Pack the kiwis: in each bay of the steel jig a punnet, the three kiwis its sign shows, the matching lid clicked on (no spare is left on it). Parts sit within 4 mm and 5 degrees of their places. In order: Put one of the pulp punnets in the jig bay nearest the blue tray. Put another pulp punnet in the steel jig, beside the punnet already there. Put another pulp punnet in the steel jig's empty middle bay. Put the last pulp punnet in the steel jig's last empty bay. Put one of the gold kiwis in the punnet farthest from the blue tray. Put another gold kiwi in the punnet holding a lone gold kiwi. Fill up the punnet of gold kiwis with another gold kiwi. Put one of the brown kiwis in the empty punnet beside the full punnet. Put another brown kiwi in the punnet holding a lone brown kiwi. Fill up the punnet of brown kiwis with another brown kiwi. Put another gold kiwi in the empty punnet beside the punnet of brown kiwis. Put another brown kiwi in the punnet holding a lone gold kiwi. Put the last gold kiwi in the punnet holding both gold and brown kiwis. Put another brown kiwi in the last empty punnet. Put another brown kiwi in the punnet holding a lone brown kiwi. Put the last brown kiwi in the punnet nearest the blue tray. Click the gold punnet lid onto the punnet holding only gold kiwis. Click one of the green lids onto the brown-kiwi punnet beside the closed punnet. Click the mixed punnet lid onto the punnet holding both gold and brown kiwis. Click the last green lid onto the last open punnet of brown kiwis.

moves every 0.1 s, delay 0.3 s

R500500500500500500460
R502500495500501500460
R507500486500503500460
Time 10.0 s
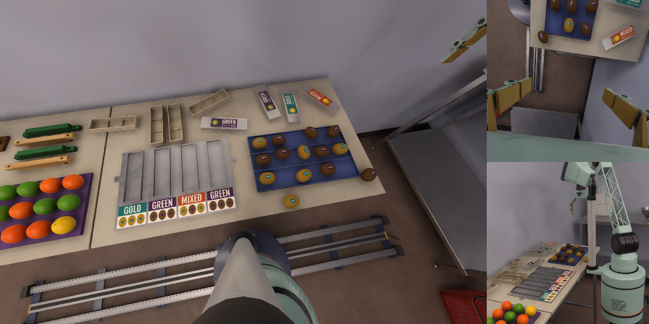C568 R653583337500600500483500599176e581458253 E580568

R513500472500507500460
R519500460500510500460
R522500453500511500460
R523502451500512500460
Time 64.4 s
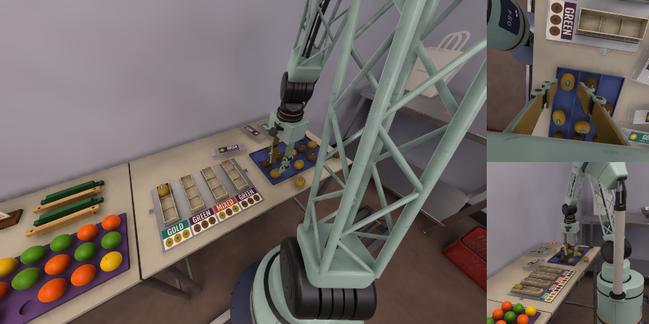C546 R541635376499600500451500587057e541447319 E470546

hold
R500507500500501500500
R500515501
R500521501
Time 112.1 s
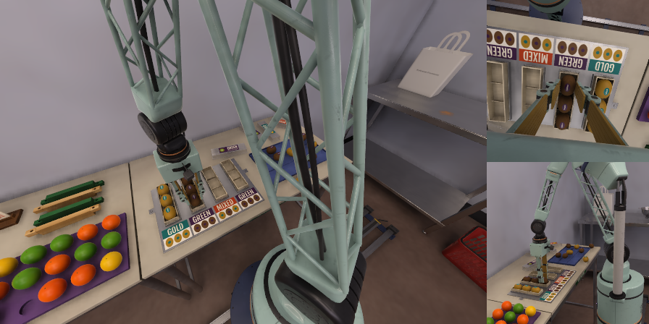C546 R451642337500600500413500451040e491451305 E470546

R500501500500500500500
hold
hold
hold
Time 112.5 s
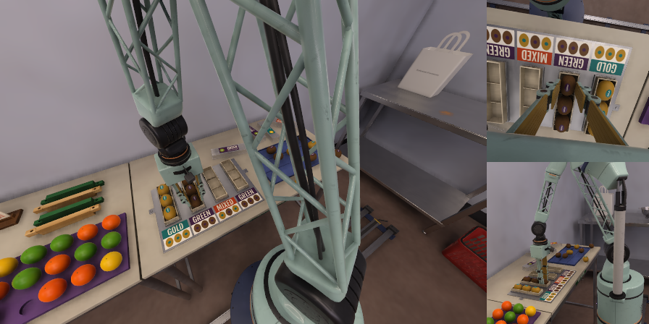C546 R451644337500600500413500450040e489452307 E470546

hold
hold
hold
hold
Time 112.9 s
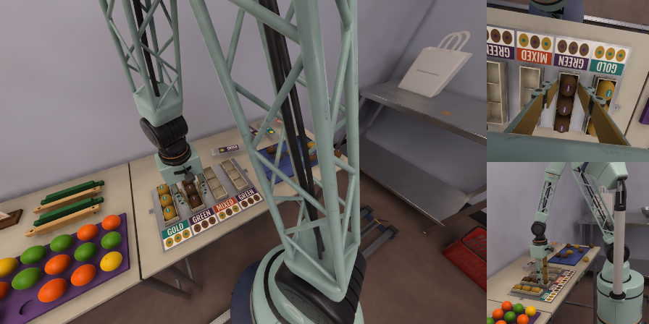C546 R451645337500600500413500450057e489452307 E470546

hold
hold
R500490500
R502478501
R512468507
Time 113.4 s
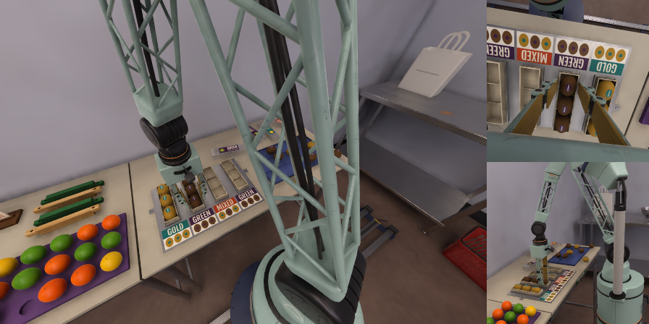C546 R451645337500600500413500450057e489452307 E470546

R523467515
R535475523
R542486528500499500500
R546494532
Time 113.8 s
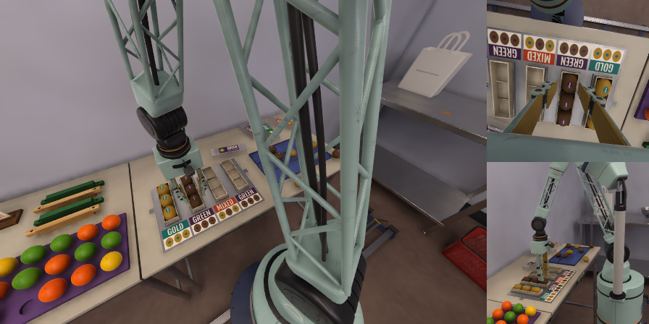C546 R453636339500600500413500450057e497448302 E470546

R548497531
R548500531501500497500
R548501531
R548501531502499497500
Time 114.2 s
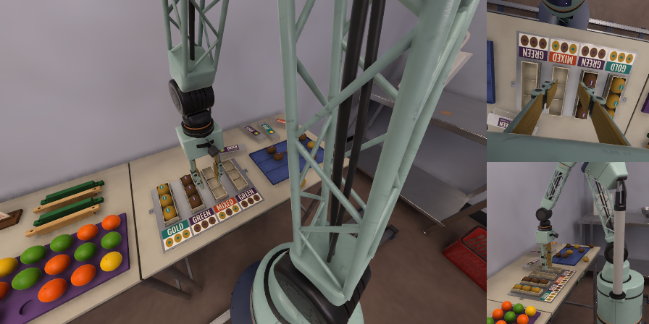C546 R470628350497600499414497449057e512445301 E470546

R548501531
R548500531
R548501531502499496500
R548501531
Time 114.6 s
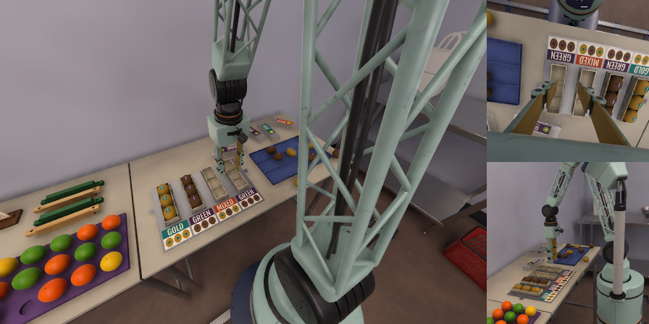C546 R491628364497600498414496448057e521445307 E470546

R548501531
R549501531
R548501531
R547501531501499497500
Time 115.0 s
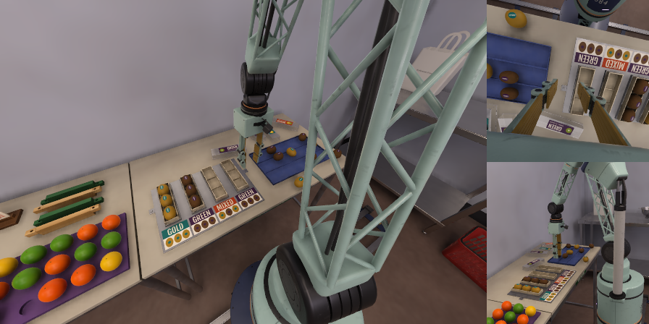C546 R511628377497600499415497447057e529446313 E470546

R547501530
R548501531
R548501531501499496500
R548502531
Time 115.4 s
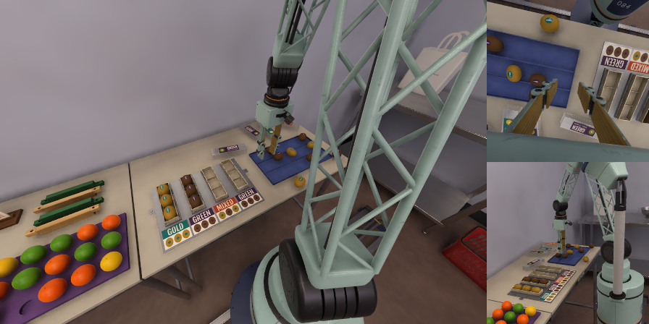C546 R532628391497600499416497447057e538448322 E470546

R547504530
R543509528
R536513523
R523514515502499498500
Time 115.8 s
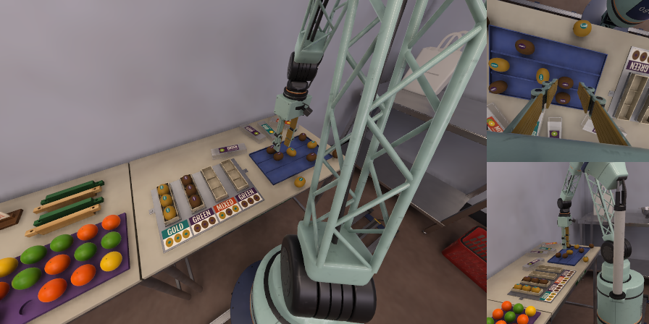C546 R552628404498600498416497445057e547452331 E470546

R511513506
R504508502
R502505501
hold
